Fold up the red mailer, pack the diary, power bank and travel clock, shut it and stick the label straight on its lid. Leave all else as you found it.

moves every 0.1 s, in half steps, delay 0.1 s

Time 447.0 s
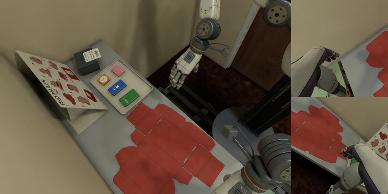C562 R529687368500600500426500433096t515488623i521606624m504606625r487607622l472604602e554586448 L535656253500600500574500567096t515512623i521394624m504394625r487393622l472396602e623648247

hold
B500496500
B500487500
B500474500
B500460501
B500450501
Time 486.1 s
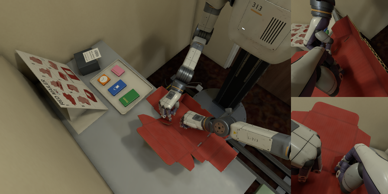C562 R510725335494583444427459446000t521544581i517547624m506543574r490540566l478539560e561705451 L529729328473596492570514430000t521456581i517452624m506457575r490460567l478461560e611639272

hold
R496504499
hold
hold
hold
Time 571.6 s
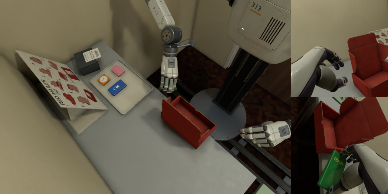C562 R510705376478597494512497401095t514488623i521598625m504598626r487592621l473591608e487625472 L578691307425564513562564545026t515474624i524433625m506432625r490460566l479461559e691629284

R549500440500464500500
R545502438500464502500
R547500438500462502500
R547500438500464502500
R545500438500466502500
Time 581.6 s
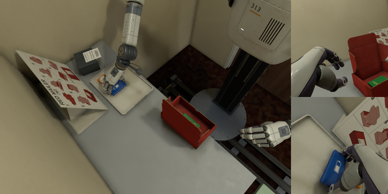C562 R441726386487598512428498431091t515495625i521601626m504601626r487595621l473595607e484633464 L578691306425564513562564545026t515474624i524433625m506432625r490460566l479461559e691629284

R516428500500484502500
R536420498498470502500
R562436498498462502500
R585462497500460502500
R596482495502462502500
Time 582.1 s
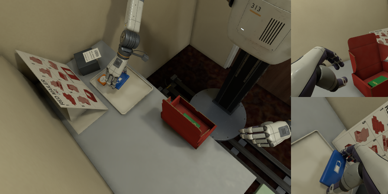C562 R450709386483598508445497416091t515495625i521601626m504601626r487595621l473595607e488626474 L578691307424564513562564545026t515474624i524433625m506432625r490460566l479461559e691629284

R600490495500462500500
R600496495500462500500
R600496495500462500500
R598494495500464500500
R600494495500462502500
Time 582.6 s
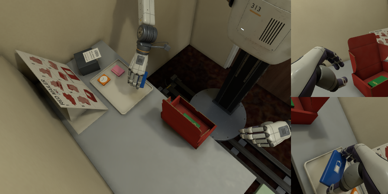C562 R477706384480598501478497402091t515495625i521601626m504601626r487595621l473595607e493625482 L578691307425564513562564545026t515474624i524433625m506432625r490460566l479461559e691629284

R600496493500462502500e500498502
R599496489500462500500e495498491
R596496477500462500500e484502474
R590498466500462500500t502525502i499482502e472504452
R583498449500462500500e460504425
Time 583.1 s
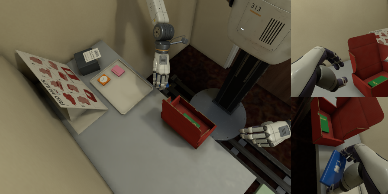C562 R504705380478597494514497401091t515495625i521601626m504601626r487595621l473595607e492626481 L578691307425564513562564545026t515474624i524433625m506432625r490460566l479461559e691629284

R573498434500462502500
R566500427500462502500
R561502424500462500500t499526502r501500500
R559500422500462500500
R560498420500464502500e478486372
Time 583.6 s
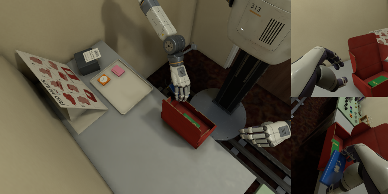C562 R522705361481597487548498412091t516495625i521600625m504600626r488595621l473595607e481626456 L578691306425564513562564545026t515474624i524433625m506432625r490460566l479461559e691629284

R561500422498472502500e489490376
R556502418498480500500e498496383
R528504417500486500500e506492398
R501508415500488500500
R488530433500492500500
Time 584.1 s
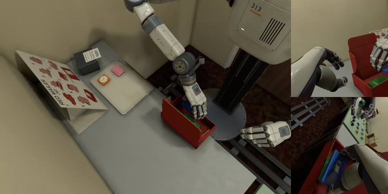C562 R534706339483597483566499425091t515495625i521600625m504600626r488595621l473595607e478624424 L578690306424564513562564545026t515474624i524433625m506432625r490460566l479461559e691629284

R489550453498492498500
R492560477
R495560491
R496550499
R496534501
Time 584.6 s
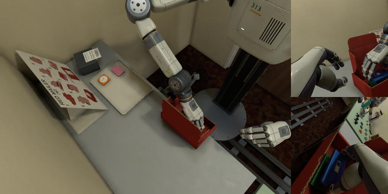C562 R532718330484597482569498428091t515495625i521600625m504600626r488595621l473595607e481629411 L578691306425564513562564545026t515474624i524433625m506432625r490460566l479461559e691629284

R498518500
hold
Rt499525502i500482503m499490500
hold
hold
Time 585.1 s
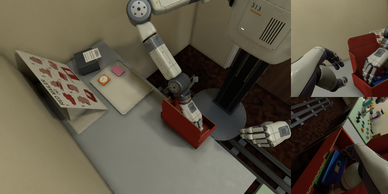C562 R532723329484597482569498428091t515495625i521600625m504600626r488595621l473595607e482633411 L578691306425564513562564545026t515474624i524433625m506432625r490460566l479461559e691629284

hold
R500500500
R500504500
R500508500
R502508500
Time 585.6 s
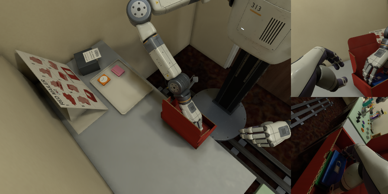C562 R532724329484597482569498428091t514495625i521600626m504600626r488595621l473595607e482633411 L578691306425564513562564545026t515474624i524433625m506432625r490460566l479461559e691629284

R502506500
R500506500
R500508500t501525502
R500510500
R500498500
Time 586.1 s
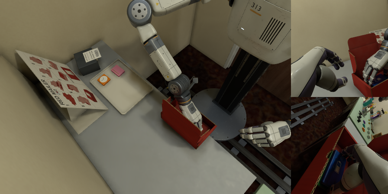C562 R532726329484597482569498428091t514494624i521600626m504600626r488595621l473595607e482635411 L578691307425564513562564545026t515474624i524433625m506432625r490460566l479461559e691629284

hold
Rt503525502m500491500r499500500
hold
hold
hold
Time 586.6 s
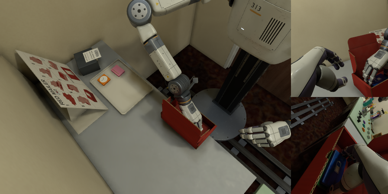C562 R532725329484597482569498428091t515494624i521600626m504600626r487595621l473595607e482635411 L578691306425564513562564545026t515474624i524433625m506432625r490460566l479461559e691629284

R498502500t502520502i500486502m500493500
Rt500507501i500495501m500497500l500501500
Rt500499500i500501500m500501500r500501500
Rt500497500i500502500m500503500r500503500l500502499
R500500500t500496499i500504499m500505500r500506500l500504498
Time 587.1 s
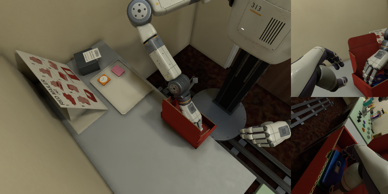C562 R532726329484597482569498428095t515492624i521602625m504601625r487596621l473596607e482635411 L578691306425564513562564545026t515474624i524433625m506432625r490460566l479461559e691629284

Rt500493498i500507497m500508499r500514499l500508496
Rt500495498i500507497r500511499l500507496
Ri500504499m500503499l499506496
hold
Rl499502499
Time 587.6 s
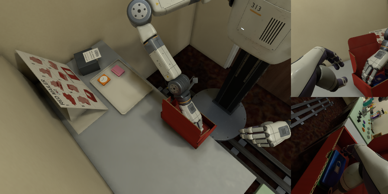C562 R532726329484597482569498428096t515485622i521610623m504609624r487609620l473603603e482635411 L578691306425564513562564545026t515474624i524433625m506432625r490460566l479461559e691629284

Ri500499500
Rl500503498
R500496500l500503498
R502464502
R505430505
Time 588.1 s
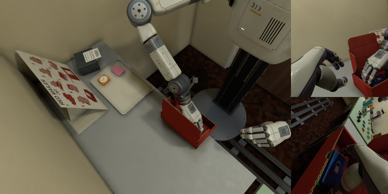C562 R532725330484597482569498428096t515485622i521608623m504609624r487609620l473605602e482635411 L578691306425564513562564545026t515474624i524433625m506432625r490460566l479461559e691629284

R507416519l499503498
R510424537
R511448559
R510472579t500505502i500496502m500495501r500495501l500495503
R485490587t500512503i500489503m500487501r500488501l500489506
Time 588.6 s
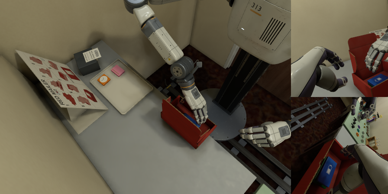C562 R534707337484597481569497428096t515485622i521609623m504609624r487609620l472606601e479623420 L578691306424564513562564545026t515474624i524433625m506432625r490460566l479461559e691629284

R454498584t500512502i500488502
R440502582502502500500i500490501m500488500r500487500l500490504e502472605
R438502581502508500500t500507500i500490500m500495500r500494500l500496502e512494616
R438500581502520500500i500496500m500495500r500494500l500497501e523520634
R436500583502534498500t500505500i500496500m500495500r500496500l500498501
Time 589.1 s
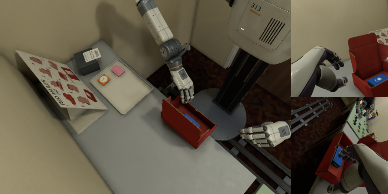C562 R522706362483597482566497425076t515500624i521591626m504592625r487592621l472592608e479620448 L578691306424564513562564545026t515474624i524433625m506432625r490460566l479461559e691629284

R433502579500540498500t500502500i500501500m501500500
R428502572500542500500t500507500i500496500m500499500e556516613
R420502561502542500500t500503500i500498500m500498500e551510591
R413502550502540498500t500508500i500496500m500496500
R405502537500540498500t500499500i501500500m500499500
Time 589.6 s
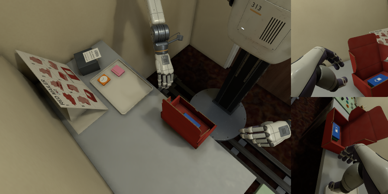C562 R504706380480597489537497407067t515507624i521588626m504589625r487589621l472590609e492624480 L578690307424564513562564545026t515474624i524433625m506432625r490460566l479461559e691629284

R399502530500542498500i500501500
R400504524500542498500i500501500
R400504522502540500500
R398502522502540500500
R400502522500540498500
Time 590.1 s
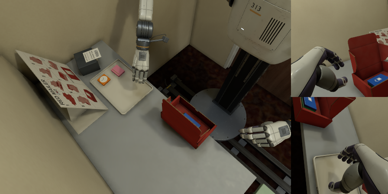C562 R478707389479598497499497400067t515506624i521588626m504588625r487589621l472590609e497624488 L578691307425564513562564545026t515474624i524433625m506432625r490460566l479461559e691629284

R398502522500542498500
R398504522500542500500
R396502522500542500500
R398502522500540500500e480496475
R398502522500540500500
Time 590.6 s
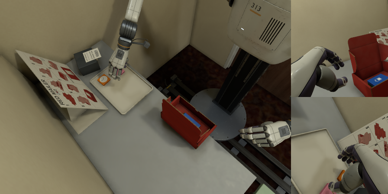C562 R451708396482598504462497408067t515506624i521588626m504588625r487589621l472590609e495625485 L578691307425564513562564545026t515474624i524433625m506432625r490460566l479461559e691629284

R398502522500540500500
R400504522502542498500
R402504521502540498500
R437502514500524500500
hold
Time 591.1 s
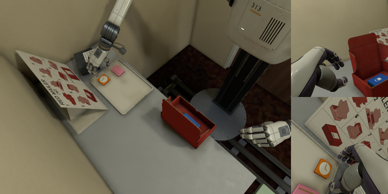C562 R421709402487599511428498430067t515506624i521588626m504588625r487589621l472590609e488625475 L578691306425564513562564545026t515474624i524433625m506432625r490460566l479461559e691629284

R500498500500502502500
hold
hold
R497538496500496500500t500499500i500501500m500501500r500501500l500501500
R497572492500494500500
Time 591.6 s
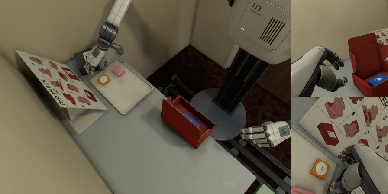C562 R420709402486598511427497432067t515506624i521588626m504588625r487589621l472590609e488625474 L578691307424564513562564545026t515474624i524433625m506432625r490460566l479461559e691629284

R499580492500492500500
R497568492500492500500e487520466
R499552494500494500500e489516471
R499536494500494500500e492512477
R500520498
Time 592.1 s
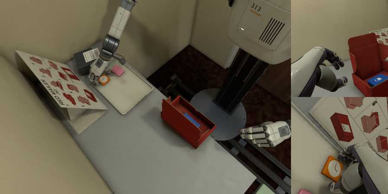C562 R420727400486598510432498427068t515505624i521588626m504589625r487589621l472590609e484631466 L578691306425564513562564545026t515474624i524433625m506432625r490460566l479461559e691629284

hold
Rt501512500i500489500m500488500r500488500l500489500
hold
Rt501512500i500489500m500488500r500488500l500491499
Rt501501500i500493500m500499500r500495500
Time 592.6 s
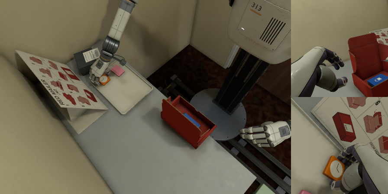C562 R420728400486598510433498426053t514512624i521581626m504579626r487579621l472579609e484631464 L578691307424564513562564545026t515474624i524433625m506432625r490460566l479461559e691629284

Rt501509499i500498499m500498499
Rt502520497i500494499m500496498
R501506504t502527495i500490498m500493498
Rm500492498
Rt502526495i500485498m500488498r500497500l500497500
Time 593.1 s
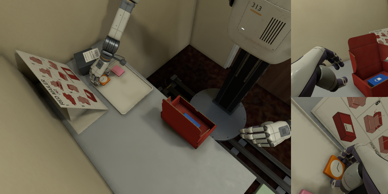C562 R420728400486598510433498426050t515515624i521580625m504580625r487575621l472577609e484631464 L578691307424564513562564545026t515474624i524433625m506432625r490460566l479461559e691629284

hold
hold
hold
R500496502
R500486502
